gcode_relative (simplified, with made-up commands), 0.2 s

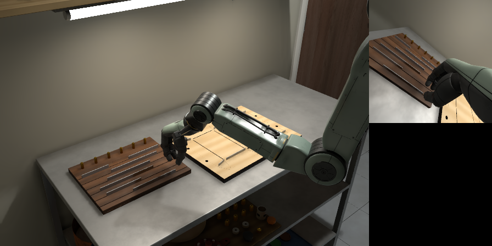R 551 224 77, 0 0 -100, 100 7 0, 14, tips 20 40 148, 30 73 149, 8 73 149, -13 48 80. Camera -299 771 798, 71 -49 -50, -57 -82 -1

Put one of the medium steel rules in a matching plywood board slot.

G91 G1 X8.9 Y53.9 Z-0.6 A0.0 B0.0 C0.0 S15.9
